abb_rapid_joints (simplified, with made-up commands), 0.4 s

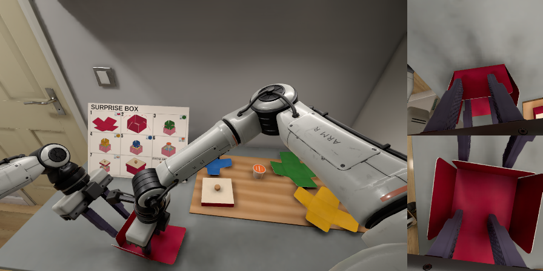R joints 95 19 -117 103 -99 56 -137, 431 -28 15, 12 12 -98, 70 -71 0, 43. L joints 83 15 -97 57 118 -81 81, 498 38 56, -33 -33 -88, 70 -71 0, 43. Torso joints 362. Base. Camera 147 -44 550, 72 -41 -56, -50 -87 0
T_ROB_R: MoveAbsJ [94.7,19.0,-117.3,103.3,-99.1,56.3,-137.4], v10, fine, tool0;
T_ROB_R: g_MoveTo 42.9;
T_ROB_L: MoveAbsJ [82.6,15.4,-97.3,56.5,117.5,-81.4,81.1], v10, fine, tool0;
T_ROB_L: g_MoveTo 43.5;
Set_torso [361.9];
Set_base [0.0,0.0,0.0];

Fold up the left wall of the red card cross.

T_ROB_R: MoveAbsJ [94.6,19.0,-117.3,103.2,-99.2,56.3,-137.3], v10, fine, tool0;
T_ROB_L: MoveAbsJ [79.7,14.9,-97.9,61.5,115.3,-76.5,85.2], v150, fine, tool0;
Set_base [-0.2,0.0,0.0];
